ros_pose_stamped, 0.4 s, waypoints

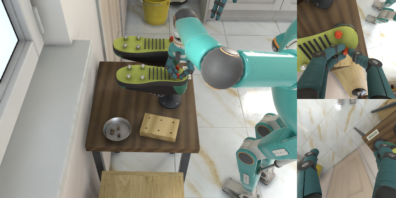R 420 -17 260, 0 0 -100, 0 100 0, 126, tips 0 -75 146, 12 74 147, -12 74 147. L 380 335 175, 0 0 -100, -96 -29 0, 3, tips 0 11 145, 12 -11 147, -12 -8 145. Base. Camera -37 994 971, 41 -48 -77, -76 -65 1
right_pose: {position: {x: 0.4200, y: -0.0167, z: 0.2601}, orientation: {x: -0.001, y: -1.000, z: 0.000, w: 0.001}}
right_gripper: {position: 0.1261}
right_thumb: {thumb_x: 0.0000, thumb_y: -0.0749, thumb_z: 0.1456}
right_index: {index_x: 0.0115, index_y: 0.0736, index_z: 0.1467}
right_middle: {middle_x: -0.0115, middle_y: 0.0736, middle_z: 0.1467}
left_pose: {position: {x: 0.3804, y: 0.3349, z: 0.1751}, orientation: {x: -0.803, y: 0.596, z: 0.000, w: 0.001}}
left_gripper: {position: 0.0034}
left_thumb: {thumb_x: 0.0000, thumb_y: 0.0111, thumb_z: 0.1450}
left_index: {index_x: 0.0115, index_y: -0.0105, index_z: 0.1474}
left_middle: {middle_x: -0.0115, middle_y: -0.0082, middle_z: 0.1454}
base: {forward: 0.0000, left: 0.0000, turn_left: 0.000}

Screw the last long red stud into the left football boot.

right_pose: {position: {x: 0.4202, y: -0.0165, z: 0.2599}, orientation: {x: -0.001, y: -1.000, z: 0.000, w: 0.001}}
left_pose: {position: {x: 0.3809, y: 0.3361, z: 0.1753}, orientation: {x: -0.658, y: 0.753, z: 0.000, w: 0.001}}
left_gripper: {position: 0.0000}
left_thumb: {thumb_x: 0.0000, thumb_y: -0.0029, thumb_z: 0.1390}
left_index: {index_x: 0.0115, index_y: 0.0077, index_z: 0.1380}
left_middle: {middle_x: -0.0115, middle_y: -0.0056, middle_z: 0.1447}
base: {forward: -0.0001, left: 0.0000, turn_left: 0.000}
